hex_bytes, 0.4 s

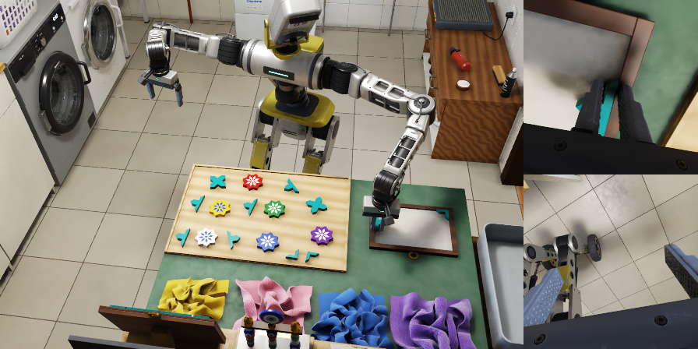R -393 1219 1565, 0 100 0, -91 0 42, 110. L 330 1383 1079, 0 100 0, -99 0 15, 18. Base. Camera 1413, -2 72 69, 100 3 0

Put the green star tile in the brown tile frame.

8008008008008008000007F383E6E0800800872D67800800800
